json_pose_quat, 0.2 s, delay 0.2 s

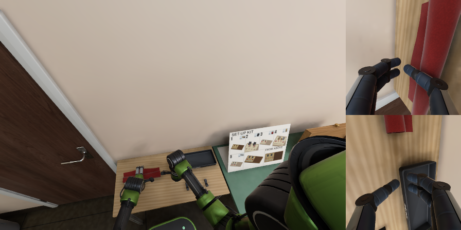R 411 -126 927, 40 -6 -92, 91 -13 40, 14, tips 0 -16 145, 12 15 146, -12 15 146. L 483 78 907, 80 -12 -59, -58 9 -81, 5, tips 0 9 144, 12 -13 147, -12 -13 146. Base. Camera 105 -22 1828, 63 -19 -75, -29 -96 0
{"right": {"position": [0.411, -0.126, 0.927], "rotation": [0.155, 0.740, 0.640, 0.134], "gripper": 0.014, "thumb": [0.000, -0.016, 0.145], "index": [0.012, 0.015, 0.146], "middle": [-0.012, 0.015, 0.146]}, "left": {"position": [0.483, 0.078, 0.907], "rotation": [0.297, -0.581, 0.675, -0.345], "gripper": 0.005, "thumb": [0.000, 0.009, 0.144], "index": [0.012, -0.013, 0.147], "middle": [-0.012, -0.013, 0.146]}, "base": [0.000, 0.000, 0.000]}

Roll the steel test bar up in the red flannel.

{"right": {"position": [0.412, -0.127, 0.927], "gripper": 0.013}, "left": {"position": [0.523, 0.072, 0.905], "rotation": [0.296, -0.582, 0.675, -0.344], "gripper": 0.015, "thumb": [0.000, 0.018, 0.147], "middle": [-0.012, -0.014, 0.146]}}
